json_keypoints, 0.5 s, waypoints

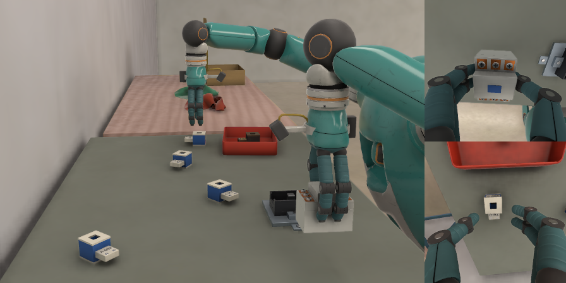R 564 -282 931, 0 1 -100, 6 100 1, 53, tips 0 -35 146, 12 34 146, -12 34 146. L 366 431 949, -1 2 -100, 5 -100 -2, 47, tips 0 32 145, 12 -32 146, -12 -32 146. Base. Camera 543 1149 1237, -1 -97 -26, -100 2 -1
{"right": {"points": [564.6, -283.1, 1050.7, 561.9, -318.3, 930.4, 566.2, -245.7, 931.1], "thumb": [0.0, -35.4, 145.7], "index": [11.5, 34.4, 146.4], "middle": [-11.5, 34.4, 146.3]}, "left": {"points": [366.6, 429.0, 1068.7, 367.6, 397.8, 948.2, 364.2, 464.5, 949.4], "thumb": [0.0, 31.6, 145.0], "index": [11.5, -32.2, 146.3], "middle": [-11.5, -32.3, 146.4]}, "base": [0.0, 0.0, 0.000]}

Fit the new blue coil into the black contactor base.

{"right": {"points": [560.1, -285.5, 1034.8, 558.0, -318.4, 914.6, 561.9, -250.5, 915.1], "thumb": [0.0, -30.4, 144.7], "index": [11.5, 31.4, 146.4], "middle": [-11.5, 31.4, 146.3]}, "left": {"points": [365.4, 429.3, 1069.3, 366.7, 404.1, 949.1, 364.0, 456.2, 949.5], "thumb": [0.0, 0.5, 133.9], "index": [11.5, -5.8, 138.3], "middle": [-11.5, -6.1, 139.3]}, "base": [0.1, 0.4, 0.000]}
